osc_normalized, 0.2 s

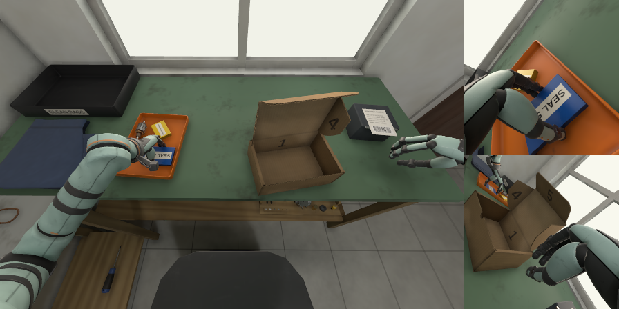R 388 -388 921, 27 33 -91, 58 70 42, 13, tips 13 27 104, 18 52 106, 3 52 105. L 484 244 777, 3 0 -100, -100 7 -3, 66, tips 13 -3 105, 18 -82 106, 3 -81 105. Base. Head 0 45. Camera 190 -1 1262, 52 0 -85, 0 -100 0

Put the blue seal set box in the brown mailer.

[0.000, 0.000, 0.000, 0.000, 0.000, 0.000, 0.68, 0.000, 0.000, 0.000, 0.000, 0.000, 0.000, 0.000, 0.000, 0.000, 0.005, -0.002, 0.019, 0.000, 0.000, 0.000, -0.28, 0.000, 0.000, 0.000, 0.000, 0.000, 0.000, 0.000, 0.000, 0.000, 0.000, 0.000, 0.000, 0.000, 0.000]
